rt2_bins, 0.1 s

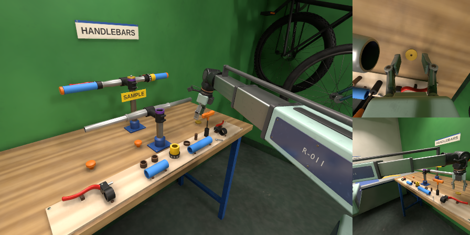R 771 -396 851, 22 3 -97, 26 -97 3, 51. Base. Camera 212 314 1242, 65 -63 -42, -68 -73 3

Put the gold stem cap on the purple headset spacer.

0 129 128 123 128 127 129 118 128 128 128
